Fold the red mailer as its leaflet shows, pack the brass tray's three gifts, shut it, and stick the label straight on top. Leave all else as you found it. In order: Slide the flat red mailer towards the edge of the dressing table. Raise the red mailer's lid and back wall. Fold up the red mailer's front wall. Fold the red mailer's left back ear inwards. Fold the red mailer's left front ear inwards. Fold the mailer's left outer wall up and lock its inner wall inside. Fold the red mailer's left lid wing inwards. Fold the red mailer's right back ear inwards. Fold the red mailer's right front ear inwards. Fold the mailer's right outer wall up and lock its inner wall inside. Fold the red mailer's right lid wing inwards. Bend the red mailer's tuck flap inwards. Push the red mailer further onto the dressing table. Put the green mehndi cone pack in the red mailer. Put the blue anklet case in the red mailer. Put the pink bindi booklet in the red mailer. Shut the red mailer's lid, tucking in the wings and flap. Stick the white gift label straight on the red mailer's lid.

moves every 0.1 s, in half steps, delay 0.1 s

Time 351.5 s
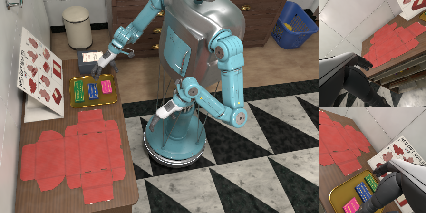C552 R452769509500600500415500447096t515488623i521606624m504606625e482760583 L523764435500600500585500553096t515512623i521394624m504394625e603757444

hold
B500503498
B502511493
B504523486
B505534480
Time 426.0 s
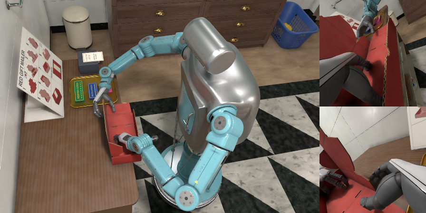C552 R456802473557534425419507442050t515514624i521579625m504579625e504764561 L483808426497600502573504431096t515513623i522394624m504395626e547767353

R540498493500508500500
R560498488500514500500e536490548
R567498484500516500500 Lm500493500
R563498474501522499500
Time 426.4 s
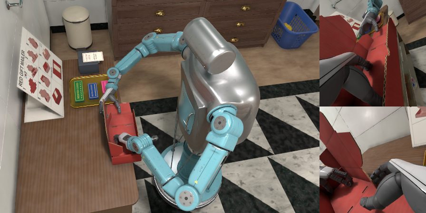C552 R465802471551534421415506448050t515514624i521580625m504579625e509763568 L483808426497600502573504432096t515513623i522394624m504395626e547767352

R555500462503528500500i500498500
R546498452501532501500
R533498442500536500500i500498500 Lt499497501
R515498437500538500500e446482468 Lm500498500
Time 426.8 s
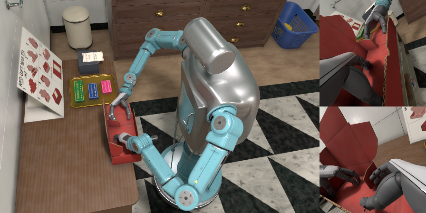C552 R476801463533535412406507468050t515514624i521579625m504579625e514760574 L483808426497600502573503431096t515513623i522394624m504390625e547767353

R498500436503540500500i500499500e449502451 Lm500499500
R489506447506534500500e462518448 Lm500501500
R484506463503524500500
R485504478501512501500i500501500 Lm500502501
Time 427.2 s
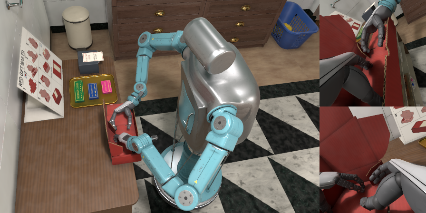C552 R475801450509537407400507493049t515514624i521578625m504579625e504760565 L483808426498600502573503431096t515513623i522394624m504390624e547767353

R491502487500504500500 Lm501502501
R500500503497494500500 L504520499499500496500m501503501
R512500530497480500500m500502500 Lt502495502
R509500554496470501500 Lm501504502
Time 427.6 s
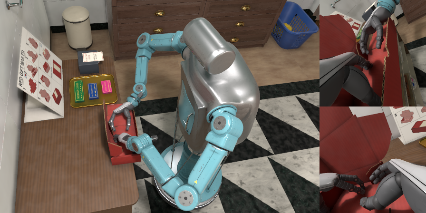C552 R475801451511537408401507491049t515514624i521579625m504578625e503760563 L483808426497600502573503431096t513514622i522394624m504390624e547767353

R500498562496468501500m499502500 Lt503495502m501505502
R489502562499468499500 Lm501505502
R474504563500468497500m500499500e559530522 Lt503494502m501506502
R462506565499470499500e541532506 Lt503494502
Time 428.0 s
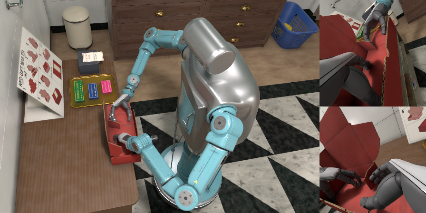C552 R475801463532535412406507468050t515514624i521579625m504580625e512759573 L483808426497600502573503431096t514513622i522394624m504390624e547767353

R480500567494486500500e542516516 Lt504494502m501507502
R514496568490514501500 L504520499m501508502
R544498560490530501500 Lt504493502
R559500543492532500500 Lm500508502
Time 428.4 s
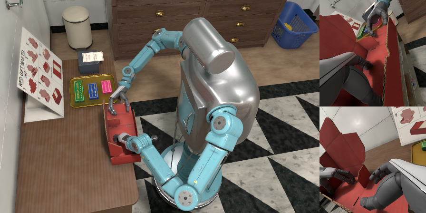C552 R475801478534531411406505466050t515514624i521579625m504579625e523763578 L483808426497600502572503431096t515514622i522394624m504391625e547767353

R565502529490532498500 Lt504492503m500509503
R571504524489532497500
R576504520489534497500 Lt504491503m500510503
R576504511490536498500 Lm500510502
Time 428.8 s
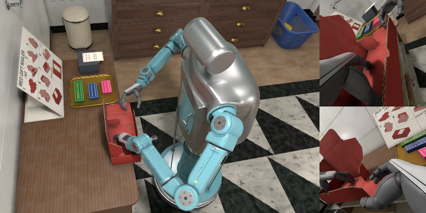C552 R488801484512525404401505489050t515514624i521579625m504579625e549765583 L483808426497600502572504431096t515514622i522394624m504391625e547767353

R571506497490536501500 Lt504491503
R554512464491532503500 Lm500511502
R532514435491526503500 Lt504490503
R495508439496510501500 Lm501512502
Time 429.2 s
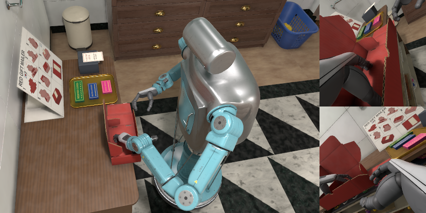C552 R500802481487518403401503514050t515514624i521579625m504579625e582772570 L483808426497600502572504431096t514513623i522394624m504392625e547767353

R463500458499496501500
R447500473500486500500 Lt505490503
R447500473499482499500m500501500 Lm500512502
R455500466499482499500
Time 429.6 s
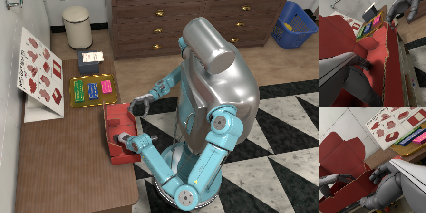C552 R494802472490517402401503511049t515514624i521578625m504579625e575780564 L483808426497600502572504431096t515513623i522394624m504393625e547767353

R465500456500482500500i500503500
R481500450501484499500 Lm501512502
R498500448501484499500
R516502452500484500500i500502501 Lt504489503m501513502
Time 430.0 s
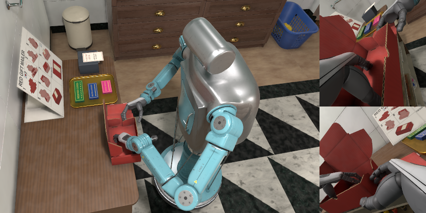C552 R488802462502516401400504498050t515514624i521579625m504579625e554782567 L483808426497600502572504431096t515513623i522394624m504393625e547767353

R527502459500484500500
R529500470500488500500
R522500485500492500500i500499500
R513500493 Lt504489503
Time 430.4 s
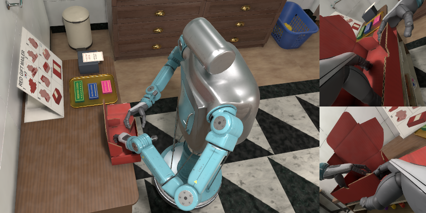C552 R494802454512516402401503488051t515514624i521581626m504580625e547783566 L483808426497600502572504431096t515513623i522394624m504393625e547767353

R499500501i500498499 Lm500513502
R477500516500506500500 Lt504488503
R461500534500514500500i500499500m500499501
R464500550500518500500m500499500
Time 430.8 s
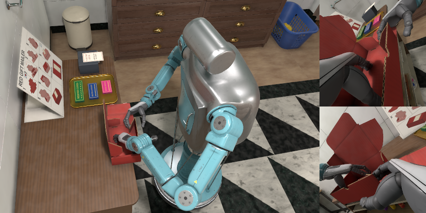C552 R492802456510516402401503490051t515514624i521580625m504580625e547783566 L483808426497600502572503431096t515513623i522394624m504393625e547767353

R479502560500516500500 Lt504488503
R498502562500514500500 Lt504487503
R515502563500510500500
R534502566496502504500
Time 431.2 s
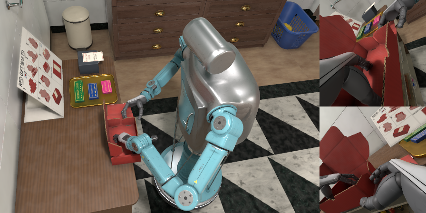C552 R489802469499516401400503501050t515514624i521579626m504579625e557781569 L483808426497600502572503431096t515512623i522394624m504393625e547767353

R551506567491498508500e610482486 Lt504487503
R562512549493512504500e628484458 Lm500513502
R557516526496528501500 Lt503488503
R541522506499536501500 Lt503490503
